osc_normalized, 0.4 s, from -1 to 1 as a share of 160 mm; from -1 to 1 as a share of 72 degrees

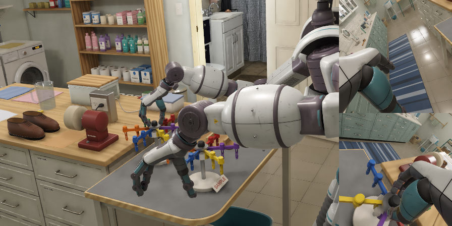R 788 -199 195, 0 -2 -100, 93 36 -1, 35, tips 21 30 153, 34 85 154, 9 86 154. L 423 601 336, 0 0 -100, -100 0 0, 119, tips 21 14 152, 30 -130 154, 6 -130 154. Base. Camera 3 1582 952, 35 -87 -35, -94 -33 -9

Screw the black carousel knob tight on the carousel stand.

[0.003, 0.010, 0.002, -0.003, 0.000, 0.578, 0.42, 0.000, 0.000, 0.000, 0.000, 0.000, 0.000, 0.000, 0.000, 0.000, 0.000, 0.000, 0.000, 0.000, 0.000, 0.000, -1.00, 0.000, 0.000, 0.000, 0.000, 0.000, 0.000, 0.000, 0.000, 0.000, 0.000, 0.000, 0.000]
